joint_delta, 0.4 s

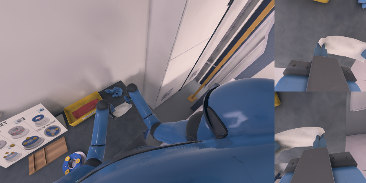R joints -8 11 95 5 -98 -5, 525 -130 121, 13 11 -99, 25 -97 -7, 4. L joints -24 7 101 -2 -99 38, 478 50 122, 16 -3 -99, 25 -97 6, 4. Torso joints 822. Base. Camera 97 -29 888, 54 -22 -81, -38 -92 0

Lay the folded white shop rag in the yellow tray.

R448542483497513551499 L566506532490485433499 B500500500
